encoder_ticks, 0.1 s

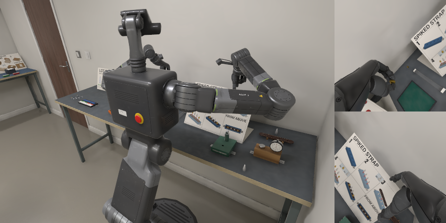R joints 73 58 -53 113 69 -83 33, 479 -248 303, 0 0 -100, 97 26 0, 96, tips 15 -12 123, 24 103 125, 6 106 125, -10 40 66, -22 39 59. L joints 65 54 -42 112 65 -89 31, 480 251 303, 0 0 -100, -97 25 0, 7, tips 15 -35 124, 24 -57 125, 7 -58 125, -10 -43 56, -22 -42 50. Torso joints 390. Base. Camera -550 -565 699, 70 56 -45, 60 -80 -7
2878,2712,1440,3329,2830,1107,2422,96,15,-12,123,24,103,125,6,106,125,-10,40,66,-22,39,59,2785,2666,1571,3326,2787,1037,2397,7,15,-35,124,24,-57,125,7,-58,125,-10,-43,56,-22,-42,50,390,0,0,2048

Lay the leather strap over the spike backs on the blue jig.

2874,2724,1444,3317,2836,1114,2406,91,15,-3,124,24,100,125,6,100,125,-10,40,66,-21,39,59,2785,2666,1571,3326,2787,1037,2397,0,16,-43,121,23,-54,124,6,-53,123,-10,-43,56,-22,-42,50,390,0,0,2048
